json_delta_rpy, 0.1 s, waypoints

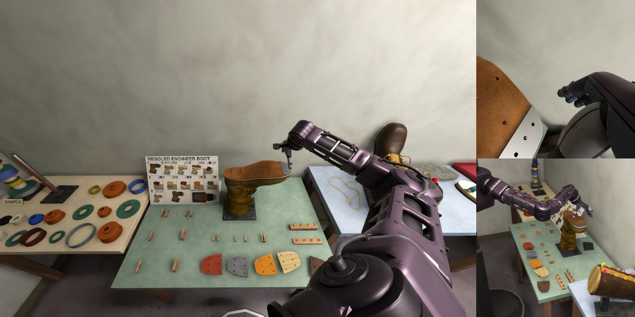R 464 -479 382, -9 -9 -99, 86 -51 -3, 81, tips 13 -16 100, 18 93 102, 3 95 102, -10 96 99, -23 90 84. Base. Camera 124 -46 821, 66 -38 -65, -50 -87 0

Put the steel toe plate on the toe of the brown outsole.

{"arm": {"position": {"x": 0.1, "y": -0.4, "z": 2.9}, "rotation": {"roll": 0.2, "pitch": 0.1, "yaw": 0.3}, "grip": 0.99, "thumb": {"thumb_x": 0.8, "thumb_y": -0.4, "thumb_z": 0.1}, "index": {"index_x": -0.3, "index_y": 2.9, "index_z": -2.2}, "middle": {"middle_x": 0.1, "middle_y": 0.3, "middle_z": 0.4}, "ring": {"ring_x": 0.1, "ring_y": -1.5, "ring_z": -0.2}, "little": {"little_x": -0.8, "little_y": 3.0, "little_z": -1.7}}, "base": {"forward": -0.2, "left": -0.4, "turn_left": 0.0}}
